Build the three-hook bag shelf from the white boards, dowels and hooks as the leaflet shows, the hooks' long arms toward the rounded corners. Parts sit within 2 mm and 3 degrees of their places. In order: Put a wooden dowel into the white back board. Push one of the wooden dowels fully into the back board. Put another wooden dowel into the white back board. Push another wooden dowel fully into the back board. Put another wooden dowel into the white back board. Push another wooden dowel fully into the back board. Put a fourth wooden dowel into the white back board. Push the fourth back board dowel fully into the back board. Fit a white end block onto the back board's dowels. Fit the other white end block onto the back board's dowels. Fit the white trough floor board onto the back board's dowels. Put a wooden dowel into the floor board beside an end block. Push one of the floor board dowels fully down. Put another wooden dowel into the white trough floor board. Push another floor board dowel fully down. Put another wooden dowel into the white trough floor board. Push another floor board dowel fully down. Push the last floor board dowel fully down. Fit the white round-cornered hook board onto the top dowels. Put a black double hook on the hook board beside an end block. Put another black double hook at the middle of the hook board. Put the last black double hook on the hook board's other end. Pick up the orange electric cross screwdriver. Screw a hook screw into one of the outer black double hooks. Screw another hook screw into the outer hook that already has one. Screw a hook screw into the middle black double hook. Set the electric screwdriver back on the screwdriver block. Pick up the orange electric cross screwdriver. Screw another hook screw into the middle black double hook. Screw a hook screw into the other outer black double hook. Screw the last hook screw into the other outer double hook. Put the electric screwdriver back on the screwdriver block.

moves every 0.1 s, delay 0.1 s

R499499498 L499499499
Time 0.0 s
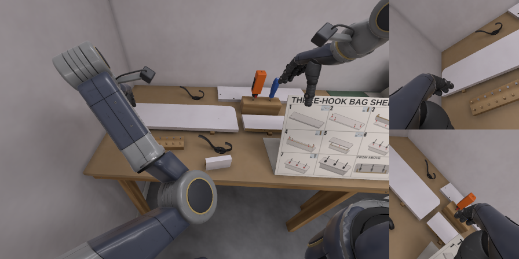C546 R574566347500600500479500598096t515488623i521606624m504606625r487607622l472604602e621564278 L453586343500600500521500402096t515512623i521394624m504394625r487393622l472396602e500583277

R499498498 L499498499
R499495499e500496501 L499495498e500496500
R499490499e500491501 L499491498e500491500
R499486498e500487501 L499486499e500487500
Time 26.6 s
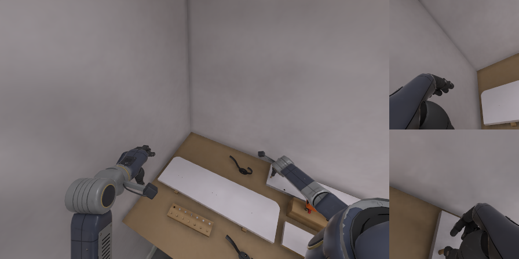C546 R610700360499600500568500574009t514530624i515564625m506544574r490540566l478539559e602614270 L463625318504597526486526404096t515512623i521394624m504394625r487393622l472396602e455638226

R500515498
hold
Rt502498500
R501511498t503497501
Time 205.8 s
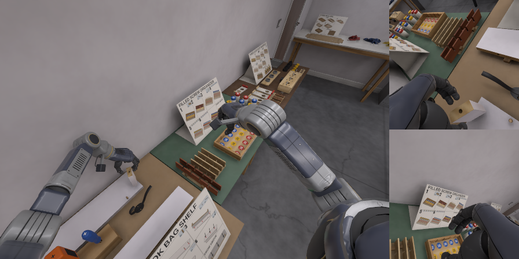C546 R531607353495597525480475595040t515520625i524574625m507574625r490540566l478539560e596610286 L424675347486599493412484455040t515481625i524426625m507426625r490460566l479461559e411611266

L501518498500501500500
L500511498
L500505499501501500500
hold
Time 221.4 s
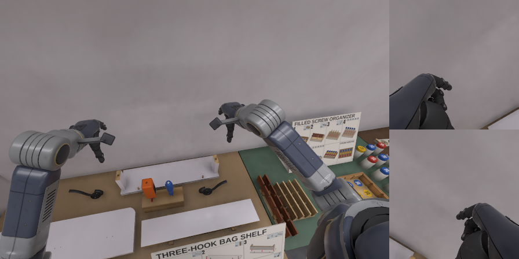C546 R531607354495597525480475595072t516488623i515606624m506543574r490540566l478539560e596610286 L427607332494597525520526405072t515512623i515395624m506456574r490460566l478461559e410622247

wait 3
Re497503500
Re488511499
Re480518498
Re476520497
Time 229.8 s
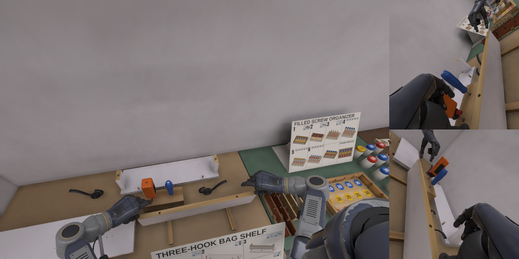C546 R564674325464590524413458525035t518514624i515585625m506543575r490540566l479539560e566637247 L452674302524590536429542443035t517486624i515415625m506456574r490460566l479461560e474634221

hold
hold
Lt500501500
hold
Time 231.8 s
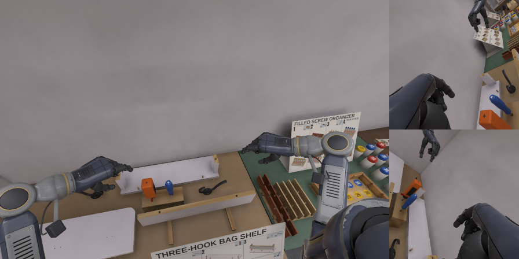C546 R555623332464590524413459525041t515509624i515585625m506543575r490540566l479539560e582631256 L443624310525590536429542444042t515492624i515415625m506456574r490460566l479461560e432636222

R488470510 L487471511
R483477515 L483477516
R478486519 L479486520
R475494521 L475494522
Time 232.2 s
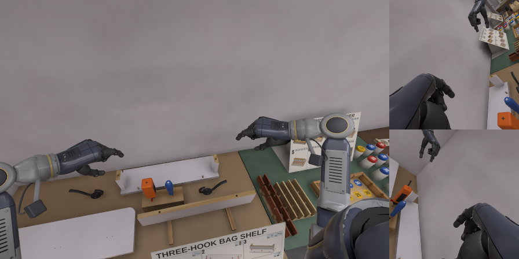C546 R549612338464590524412459525041t515509624i515585625m506543575r490540566l479539560e589626264 L436612317525590536429542444042t515492624i515415625m506456574r490460566l479461560e414629229

R474498523 L473499523
R474499523 L473500523
R475503522 L474503523
R476508521e497495514 L476508522
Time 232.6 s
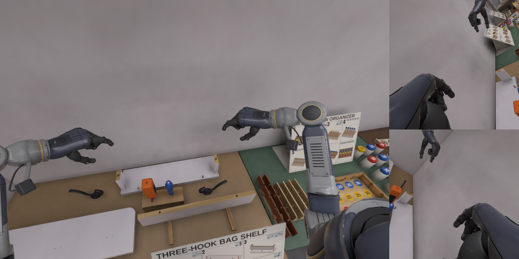C546 R537611349464590524413459525041t515509624i515585625m506543575r490540566l479539560e589623273 L425612327525590536429542444042t515492624i515415625m506456574r490460566l479461560e406622235

R479516518 L479516518500501500500
R485525513 L484525513e498497504
R490531507 L490531509501500500500e503503499
R494533503501501500500 L494534505
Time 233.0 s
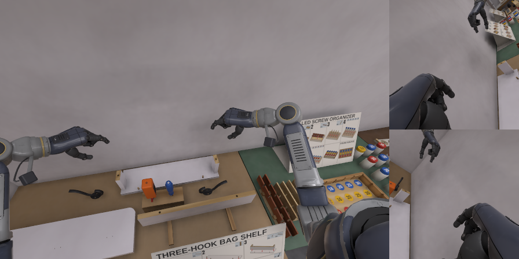C546 R529620356464590524413459525041t515509624i515585625m506543575r490540566l479539560e586623276 L417621335526590536428543445042t515492624i515415625m506456574r490460566l479461560e403619239

R497535501 L497535501
R500535500 L500535500
R501535499 L501536499
R501536498 L501536499
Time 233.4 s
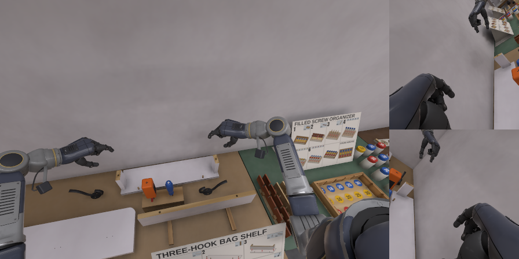C546 R528635357464590525413458525041t515509624i515585625m506543575r490540566l479539560e581628271 L415636336526589536429543445042t515492624i515415625m506456574r490460566l479461560e407623238

R501536498 L500536500
R500535499 L500535499
R500535498e496503493 L500535499e504502500
R501535498 L501535499
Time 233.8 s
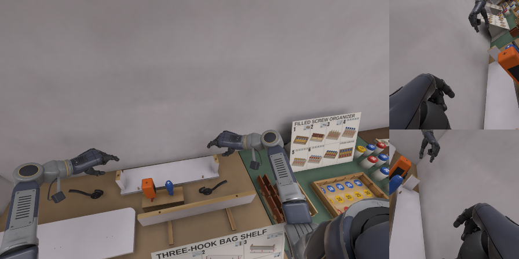C546 R528651357464590525413458525041t515509624i515585625m506543575r490540566l479539560e577631267 L415652336526589536429543445042t515492624i515415625m506456574r490460566l479461560e412626237

R501534498 L500534499
R500532499 L501533499
R500527499 L500527499500500500500
R501520499500501499500 L500520499
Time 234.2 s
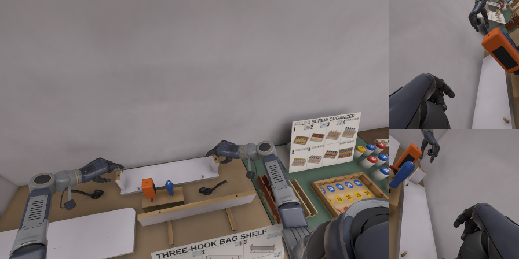C546 R528666357464590525413458526041t515509624i515585625m506543575r490540566l479539560e575632265 L415668337526589536429543445042t515492624i515415625m506456574r490460566l479461560e414627238

R501512499 L500511499
L500504499
hold
hold
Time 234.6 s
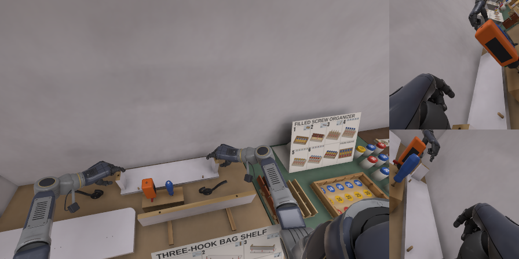C546 R528671357465590525413459526041t515509624i515585625m506543575r490540566l479539560e574633264 L415672337526589536428543445042t515492624i515415625m506456574r490460566l479461560e415627239

hold
L501499499
R500497499 L501497499
R500486499 L500486498
R501474498500501500500 L499475496500499500500
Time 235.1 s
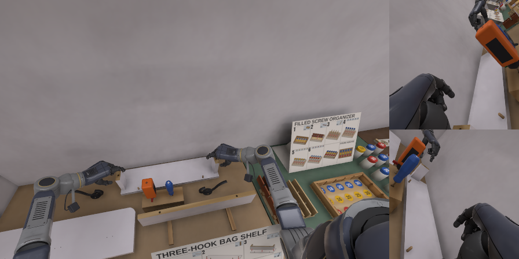C546 R528670357465590525413459526041t515509624i515585625m506543575r490540566l479539560e574633264 L415671337526589536428543445042t515492624i515415625m506456574r490460566l479461560e415627239

R501465498499507501500 L498474492499493500500
R500462498498514501500 L497478488498487499500e510509479
R499461498497517500500 L495480486497483498500
R499461498497518500500 L494480485497482499500
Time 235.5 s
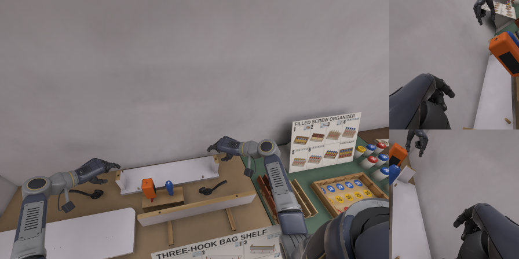C546 R528655357468591528418459539041t515509624i515585625m506543575r490540566l479539560e573634261 L414661333522590538437542435042t515492624i515415625m506456574r490460566l479461560e417629232

R500462499497519500500e497502494 L494481485497482499500
R500464499497519501500e499501497 L494482485497482499500
R502467498497518501500 L495482486497482499500
R503470497497518501500 L495482486498482499500
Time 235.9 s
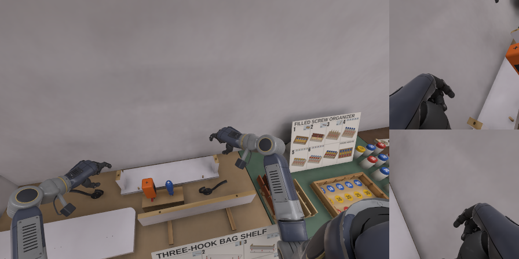C546 R528639357477592531432461562041t515509624i515585625m506543575r490540566l479539560e571635258 L411653327513592538458540418042t515492624i515415625m506456574r490460566l479461560e427634225

R507473495497519500500 L494482485498481499500
R511475493497519500500 L494482485497482499500
R518480491497518501500 L494482485497482499500
R525486488497518501500 L494482485497482499500
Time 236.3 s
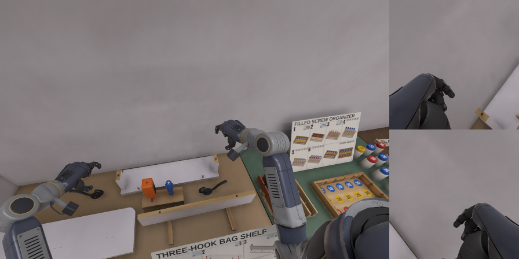C546 R532627355485593533453464580041t515509624i515585625m506543575r490540566l479539560e569635259 L407645321503593537483537409042t515492624i515415625m506456574r490460566l479461560e439637222

R530493486497518500500 L495482485497482499500
R533497485497518500500 L495482485497482499500
R534499484497519500500 L494482486497482498500
R534500484496519500500 L494482486497482498500
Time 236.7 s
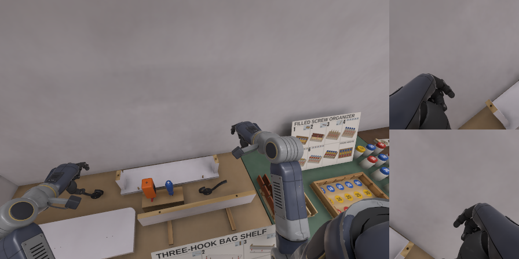C546 R546625349493595531477468592041t515509624i515585625m506543575r490540566l479539560e565636254 L404637315495594533510533406042t515492624i515415625m506456574r490460566l479461560e446638221

R534500484496518500500 L494482486497482499500
R533499485497517499500 L494482486497482499500
R530499486497516499500 L494482486497483499500
R525500488497514500500 L494484487497484499500
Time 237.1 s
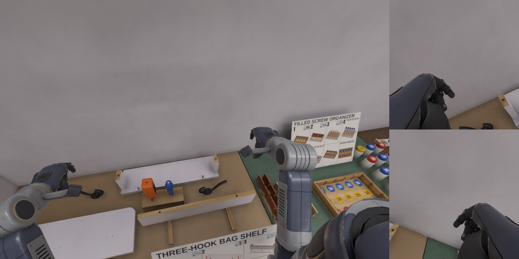C546 R561625343502596527503473596041t515509624i515585625m506543575r490540566l479539560e561637250 L401630309489596527537529411042t515492624i515415625m506456574r490460566l479461560e447638222

R515500493498508500500 L496488490498487499500
L497492493499492500500
L499495497499496500500
R500500499500500500500
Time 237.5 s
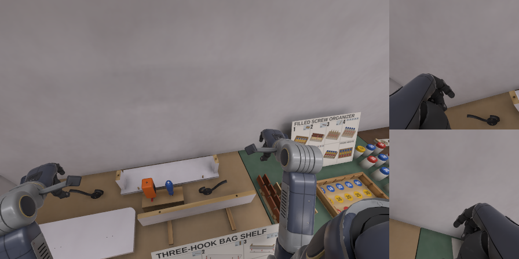C546 R566625341504597525513475596041t515509624i515585625m506543575r490540566l479539560e561637249 L399625305486596522551526418042t515492624i515415625m506456574r490460566l479461560e443637223

L500500499
hold
R500499498 B500501500
B498507500
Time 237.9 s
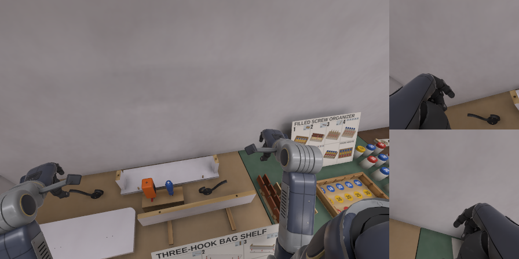C546 R566625341504597525513475596041t515509624i515585625m506543575r490540566l479539560e561637249 L399625305486597522552526418042t515492624i515415625m506456574r490460566l479461560e442637223

B495519499
B492533498
B489544498
B487552498
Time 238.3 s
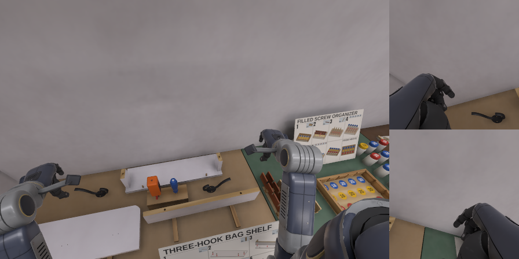C546 R565625340503597525513475596041t515509624i515585625m506543575r490540566l479539560e560637249 L398624304486597521551526418042t515492624i515415625m506456574r490460566l479461560e441637222

B486556497
B487555497
B488549497
B490541498
